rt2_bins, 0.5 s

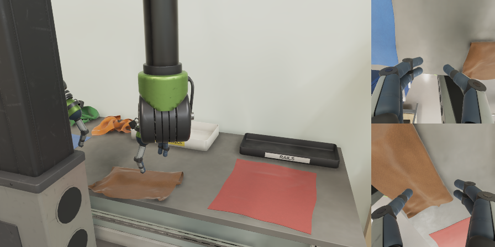R 346 -63 76, 23 1 -97, 93 -30 21, 83, tips 0 -50 146, 12 49 147, -12 49 147. L 321 226 112, 0 0 -100, -1 -100 0, 40, tips 0 29 145, 12 -28 146, -12 -28 147. Base. Camera -478 -460 566, 88 30 -37, 32 -95 0

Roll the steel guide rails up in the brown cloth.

0 130 151 120 119 138 183 88 128 128 128 128 126 128 128 128 128 128 128 128 128 128 128 175 128 128 128 128 128 128 128 128 128 128 128 128
